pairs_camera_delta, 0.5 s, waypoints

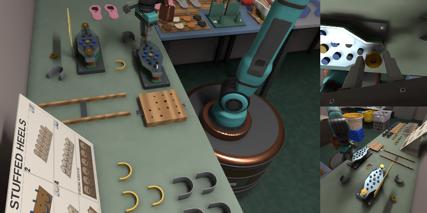R -65 -314 1187, -7 69 72, -55 -63 55, 35. Camera 1512, 7 -69 -72

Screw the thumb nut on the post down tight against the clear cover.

position x=+0 y=+0 z=+0 rotation rx=+4.6 ry=-46.9 rz=-49.6
